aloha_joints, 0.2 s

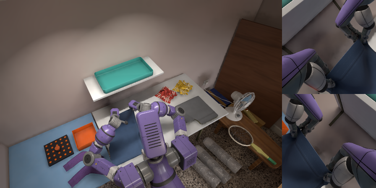R joints 118 37 -56 116 48 -87 42, 597 -70 187, 34 -2 -94, 88 37 31, 0, tips 16 37 123, 22 47 125, 4 45 124, -12 47 122. L joints 113 34 -50 115 45 -90 37, 598 71 187, 34 1 -94, -87 38 -31, 0, tips 15 -36 125, 22 -51 126, 4 -50 127, -13 -47 122. Torso joints 240. Base. Camera -222 251 1329, 60 -30 -74, -48 -88 -3
[1.973, 0.594, -0.866, 2.013, 0.791, -1.566, 0.652, 0.00, 0.015, -0.036, 0.125, 0.022, -0.051, 0.126, 0.004, -0.050, 0.127, -0.013, -0.047, 0.122, 2.063, 0.642, -0.986, 2.019, 0.830, -1.513, 0.741, 0.00, 0.016, 0.037, 0.123, 0.022, 0.047, 0.125, 0.004, 0.045, 0.124, -0.012, 0.047, 0.122, 0.240, 0.000, 0.000, 0.000]

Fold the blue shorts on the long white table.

[1.974, 0.596, -0.864, 2.020, 0.792, -1.571, 0.655, 0.00, 0.020, -0.077, 0.103, 0.018, -0.026, 0.113, 0.005, -0.036, 0.118, -0.012, -0.047, 0.121, 2.065, 0.644, -0.984, 2.027, 0.831, -1.517, 0.745, 0.00, 0.019, 0.070, 0.105, 0.018, 0.026, 0.112, 0.005, 0.035, 0.118, -0.012, 0.047, 0.122, 0.240, -0.003, 0.000, 0.000]
